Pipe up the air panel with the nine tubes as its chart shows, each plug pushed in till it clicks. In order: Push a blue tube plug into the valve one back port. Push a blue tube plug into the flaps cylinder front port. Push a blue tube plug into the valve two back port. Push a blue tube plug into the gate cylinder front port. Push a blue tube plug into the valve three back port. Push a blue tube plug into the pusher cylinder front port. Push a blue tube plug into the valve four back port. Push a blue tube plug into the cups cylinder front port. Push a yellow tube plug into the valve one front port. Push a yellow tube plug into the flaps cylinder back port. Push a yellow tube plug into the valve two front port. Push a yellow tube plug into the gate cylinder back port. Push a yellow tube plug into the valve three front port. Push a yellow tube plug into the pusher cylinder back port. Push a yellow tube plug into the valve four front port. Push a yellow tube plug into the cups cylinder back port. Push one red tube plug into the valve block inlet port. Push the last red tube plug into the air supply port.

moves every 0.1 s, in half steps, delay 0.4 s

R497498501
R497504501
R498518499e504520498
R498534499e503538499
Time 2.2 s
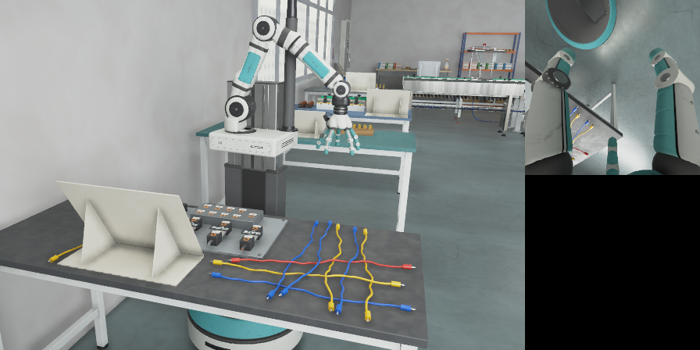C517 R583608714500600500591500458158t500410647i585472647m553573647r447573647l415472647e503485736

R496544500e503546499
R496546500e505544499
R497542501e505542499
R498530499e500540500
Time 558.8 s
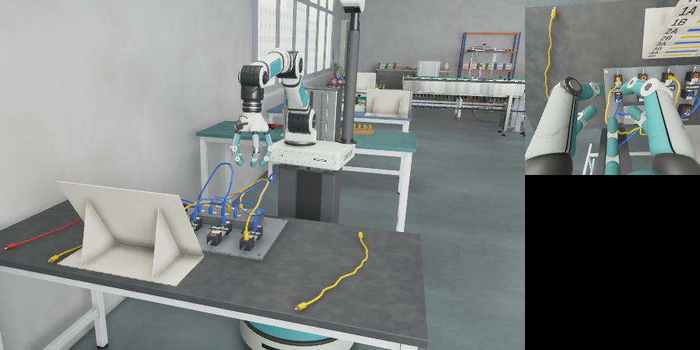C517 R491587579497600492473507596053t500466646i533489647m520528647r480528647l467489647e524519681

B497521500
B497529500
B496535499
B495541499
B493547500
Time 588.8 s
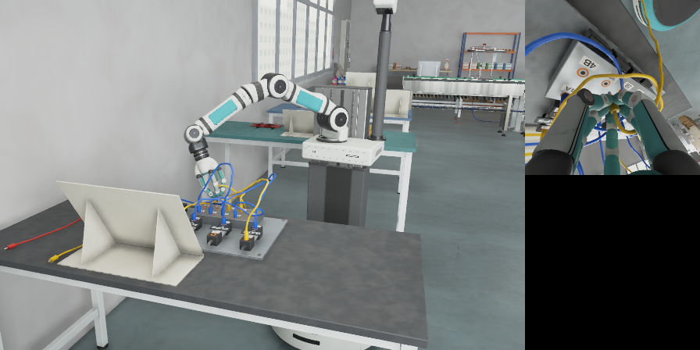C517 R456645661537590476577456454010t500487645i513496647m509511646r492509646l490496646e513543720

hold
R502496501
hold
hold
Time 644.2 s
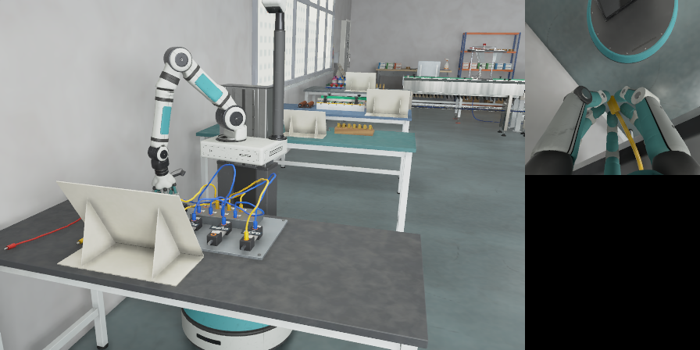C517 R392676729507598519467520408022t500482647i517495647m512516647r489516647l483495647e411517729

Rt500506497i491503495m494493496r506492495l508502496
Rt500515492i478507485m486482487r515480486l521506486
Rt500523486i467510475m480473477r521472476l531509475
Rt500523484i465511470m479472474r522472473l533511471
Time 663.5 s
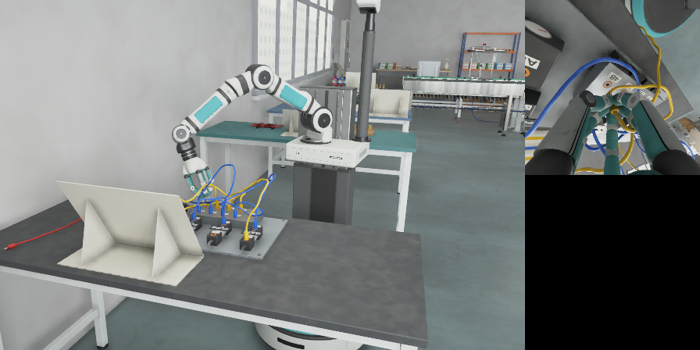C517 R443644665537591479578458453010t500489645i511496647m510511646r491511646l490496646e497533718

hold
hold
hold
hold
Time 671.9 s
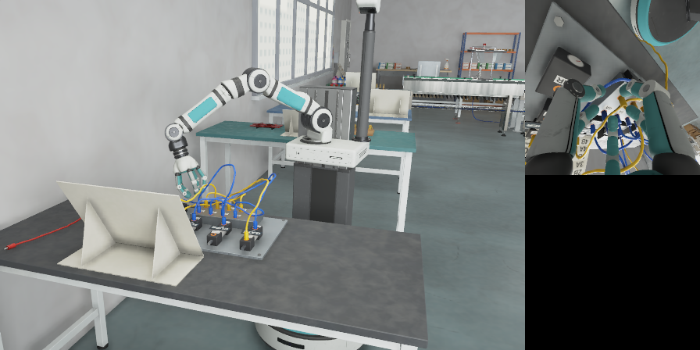C517 R432645672532593481580463452046t500469647i529490646m518525646r482525646l471490647e494537720

R504496500
hold
hold
hold
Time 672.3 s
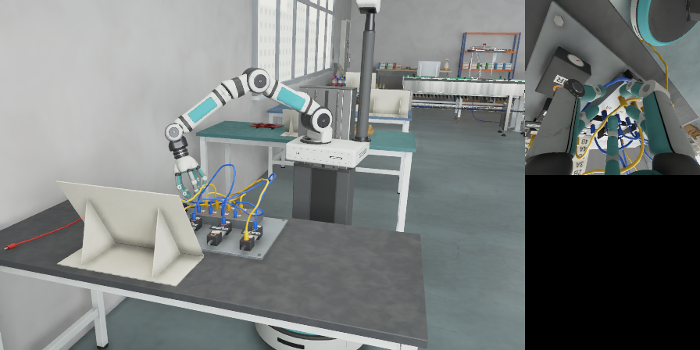C517 R432645671532593481580463452046t500469647i529490646m518525646r482525646l471490647e494537720

hold
hold
R497468505l502501499
R490436508r500499500
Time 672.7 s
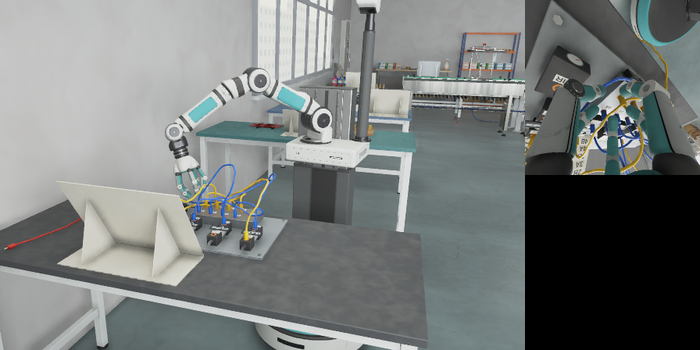C517 R433645671532593481580463452046t500469647i529490646m518525646r482525646l471490647e494537720

R486406513t500504498i494502498m497495498r503495498l507503497
R485392521t500501500i499500500m500499500r500499500l501501500
R494402550499500502500t500501500i499501500m499498500r501498500l501500500
R506426580t500505498i493502497m496494497r504494497l506502497
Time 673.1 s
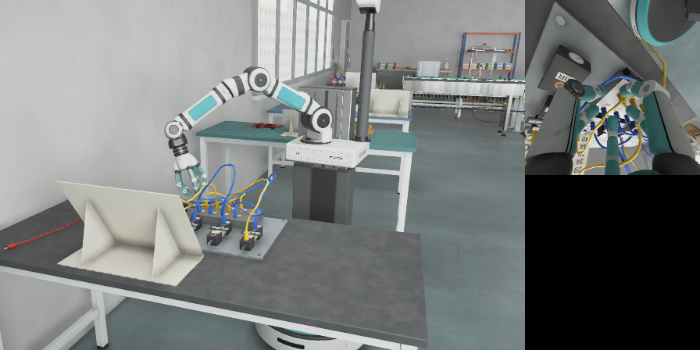C517 R432640672532593481580463452046t500469647i529490646m518525646r482525646l472490647e494536720

R521462607t500500501i500500501m500500501r500500501l498499501
R530494627501500498500t500502499i498501499m498498499r502498499l502501499
R536510637t500498501i504499502m502503502r498503502l495499502
R538520638501498498500t500499501l497499501
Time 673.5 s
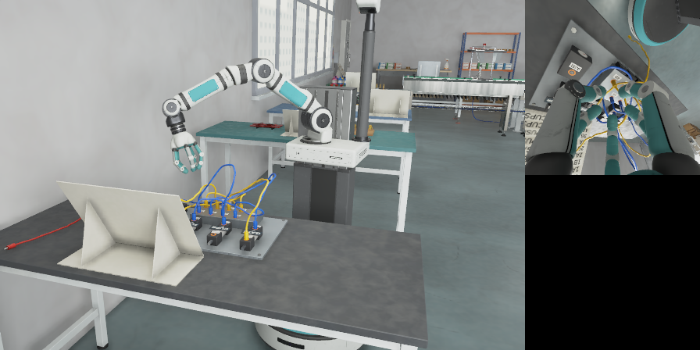C517 R430618683531593480580463452038t500472646i526492645m516522646r484521646l476492645e500524728

R535548622i502499501
R531580601
R524608570501500498500
R518626541501502498500
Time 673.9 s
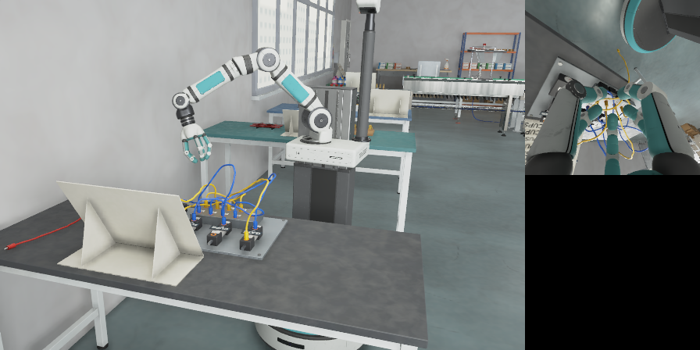C517 R436619708531593480580463452037t500473646i526492646m516521646r485521646l475492645e505516737

R519634518498502496500
R526632503495504493500
R534628494494506490500
R536624486491508488500
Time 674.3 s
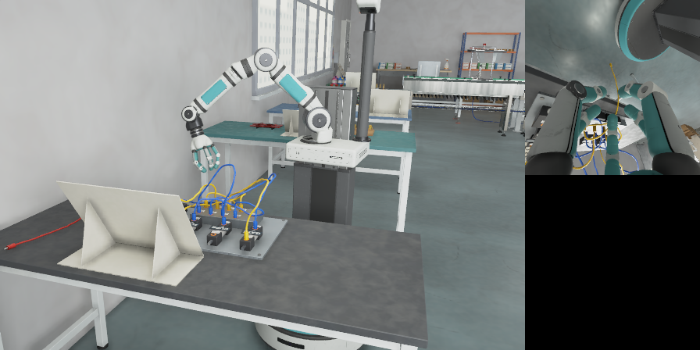C517 R442638727533592480579462453040t500472647i527491646m516523647r484522647l473491646e503517746

R535620483490508489500
R536620482490508489500
R538618483491508488500
R535612483491508488500
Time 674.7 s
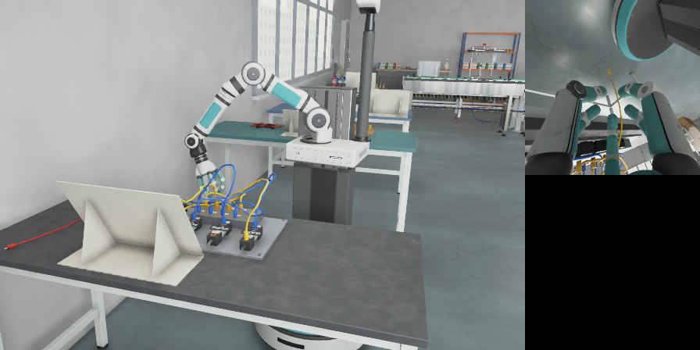C517 R449671727540588474573452452040t500472647i527491646m517523647r484522647l473491646e487536747

R529590487492506490500
R521564492495504493500
R512532495
R505508499
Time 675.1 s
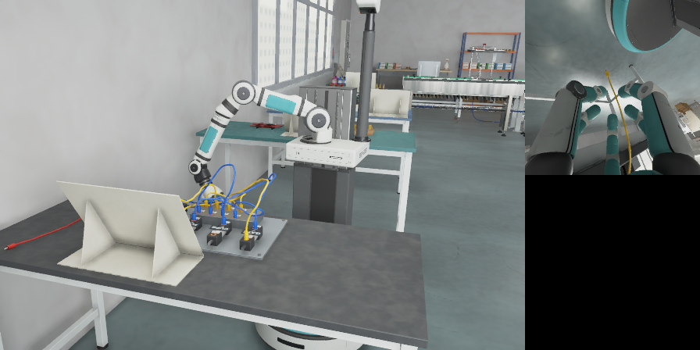C517 R456697722547581465565442451040t500472647i527491646m517523647r484522647l473491646e478558747

hold
hold
hold
hold
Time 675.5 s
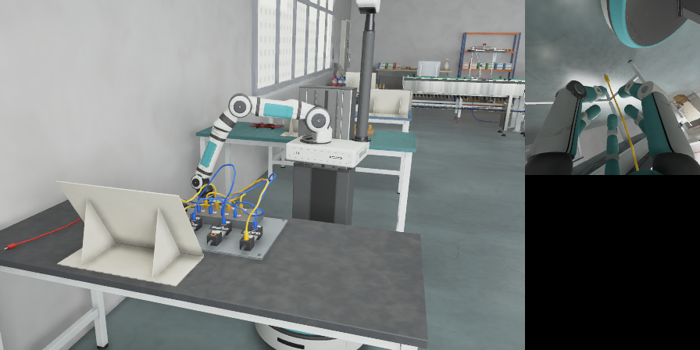C517 R459706721549579462562438452040t500472647i527491646m517523647r484522647l473491646e476567747

R500498500
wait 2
R502498501
hold
R504502498
R511524481498500499500
R518552462
R527574446498500499500
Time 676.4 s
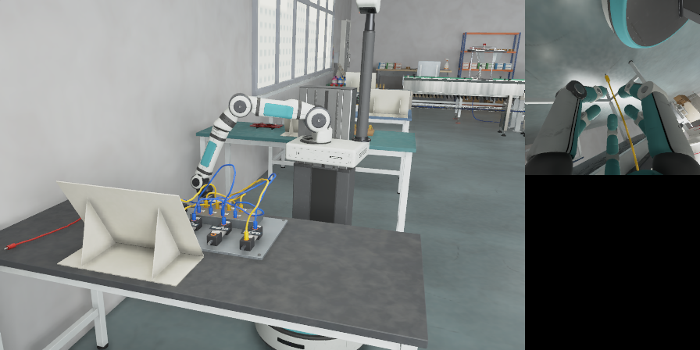C517 R459706721549579463562439452040t500472647i527491646m517523647r484522647l473491646e476567747

R532584438497500498500
R540582435
R545574438497502501500
R549556448
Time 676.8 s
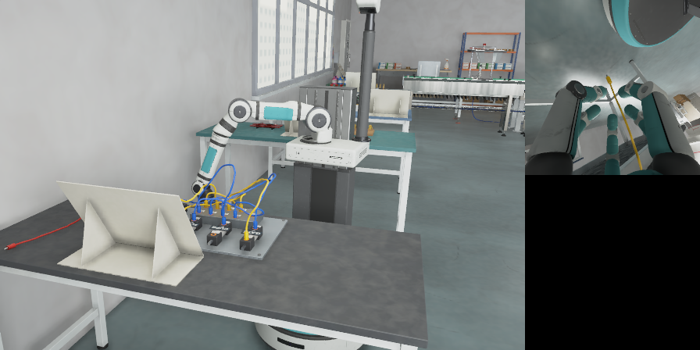C517 R461714715549578462562438452040t500472647i527491646m517523647r484522647l473491646e476572744

R546538460
R529518478
hold
hold
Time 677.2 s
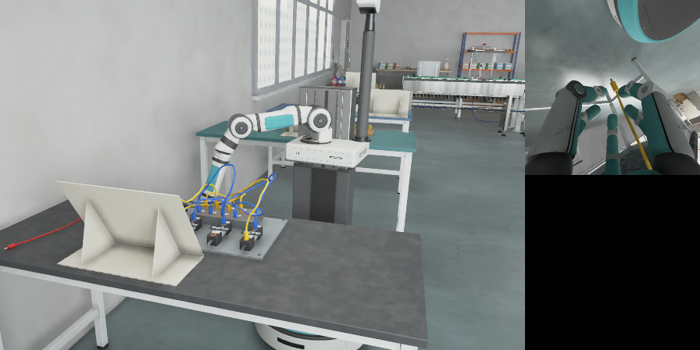C517 R472733700550577460561436453040t500472647i527491646m517523647r484522647l473491646e477590733

hold
R514508487510500506500
R525518477519500511500
R527526477516500509500
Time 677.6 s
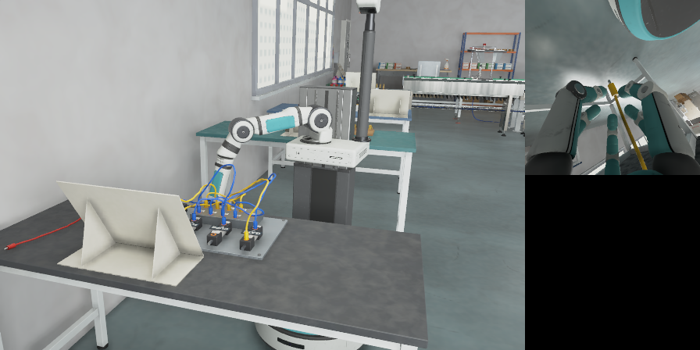C517 R475736697550577460561436453040t500472647i527491646m517523647r484522647l473491646e478592730

R523528484
R520530489501500503500
R515526490
R510516494500500500500
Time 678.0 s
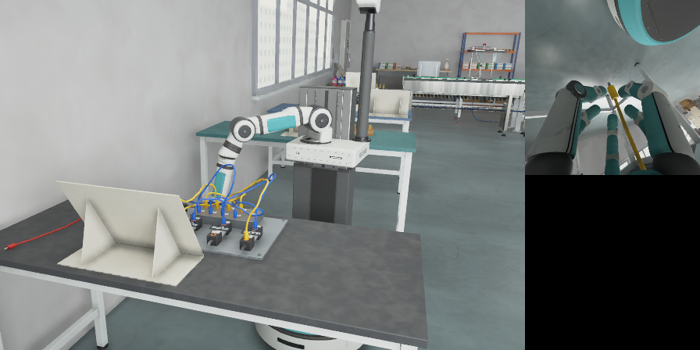C517 R478739694546582467564443448040t500472647i527491646m517523647r484522647l473491646e479590725

hold
R502498501
hold
hold
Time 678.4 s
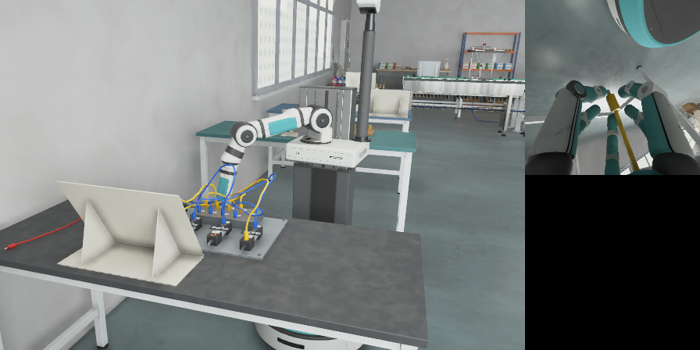C517 R482745691545583468565445447040t500472647i527491646m517523647r484522647l473491646e481595721

hold
hold
hold
hold
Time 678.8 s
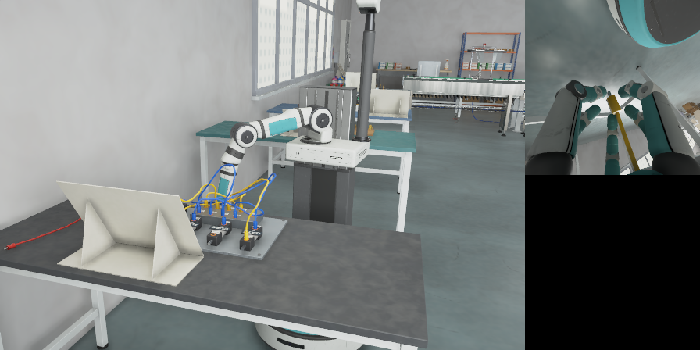C517 R482745691545583468565445447040t500472647i527491646m517523647r484522647l473491646e481595721

hold
hold
hold
hold
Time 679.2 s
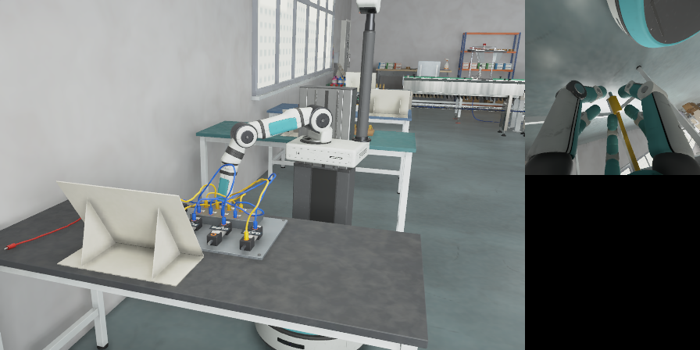C517 R482745691545583468565445447040t500472647i527491646m517523647r484522647l473491646e481595721

hold
hold
hold
hold
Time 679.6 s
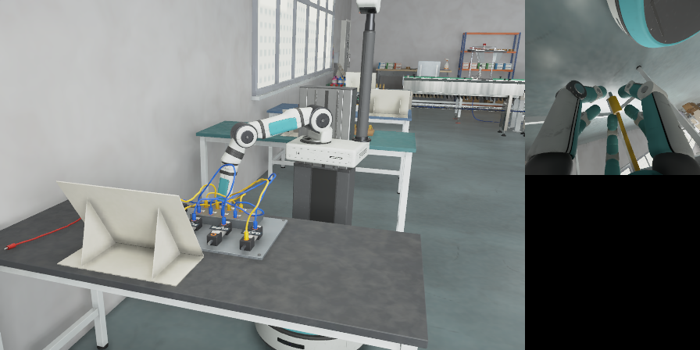C517 R482745691545583468565445447040t500472647i527491646m517523647r484522647l473491646e481595721

R505498499
R507500495
R506500497
hold
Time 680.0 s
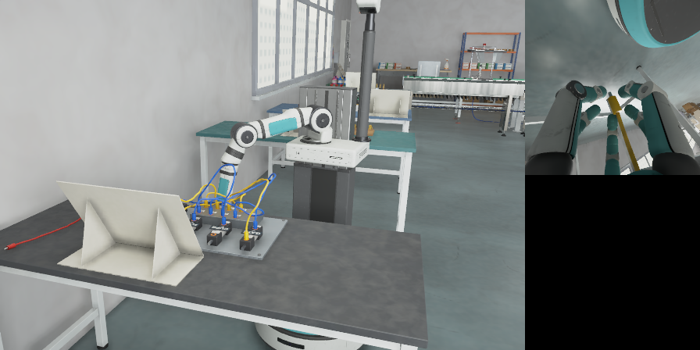C517 R482745691545583468565445447040t500472647i527491646m517523647r484522647l473491646e481595721

hold
hold
hold
Rt500503500i498501500m499498500r501498500l501500500
